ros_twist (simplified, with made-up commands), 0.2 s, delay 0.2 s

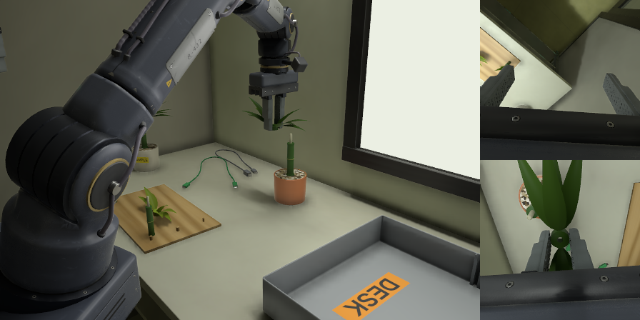R 574 -364 872, 0 1 -100, -78 63 1, 22. L 345 207 1030, 0 0 -100, 0 100 0, 110. Base. Camera -330 -507 1110, 91 23 -34, 23 -97 -2

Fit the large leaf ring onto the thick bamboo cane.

right_twist: {linear: {x: 0.015, y: -0.038, z: -0.036}, angular: {x: 0.00, y: 0.00, z: 0.00}}
right_gripper: {position: 0.017}
left_twist: {linear: {x: 0.000, y: 0.000, z: 0.000}, angular: {x: 0.00, y: 0.00, z: 0.00}}
left_gripper: {position: 0.110}
cmd_vel: {linear: {x: 0.000, y: 0.000}, angular: {z: 0.00}}
